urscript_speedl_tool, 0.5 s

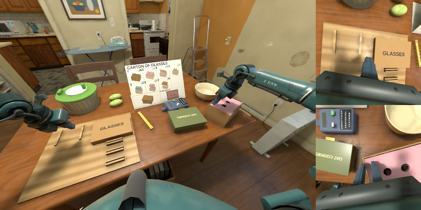R 340 384 488, -18 96 21, 80 2 60, 18. L -392 380 304, 5 92 39, 98 -13 17, 0. Base. Head -9 40. Camera 1273, 0 64 77, 100 0 0

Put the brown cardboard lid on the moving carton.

speedl(in_tool([0.097, -0.208, 0.049, 0.04, 0.05, 0.16]), a=5) # right
rq_move(255) # right
speedl(in_tool([0.003, 0.004, 0.111, -0.02, -0.04, -0.29]), a=5) # left
rq_move(255) # left
set_base([0.000, 0.000, 0.000])
set_head([0.00, 0.00])
